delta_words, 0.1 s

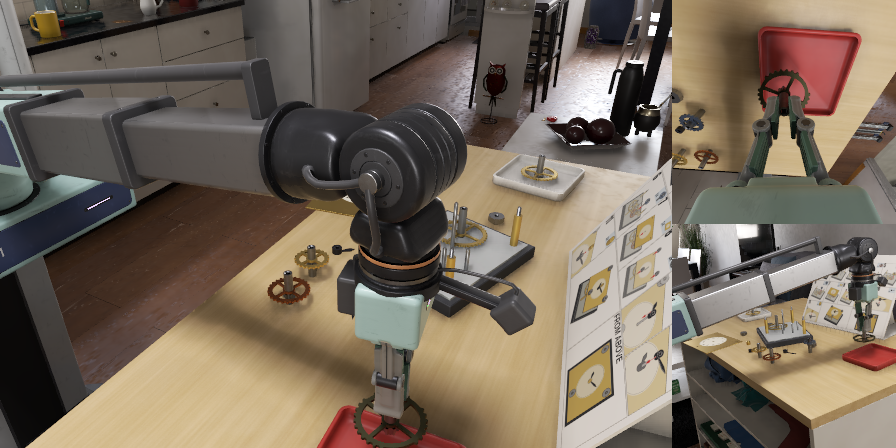R 46 388 369, 0 100 0, -33 0 -94, 11. Base. Camera 489, -1 50 87, 100 1 0

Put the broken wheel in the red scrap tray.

R left 10 down 7 near 29 tipaway 0 close 11 B500500500
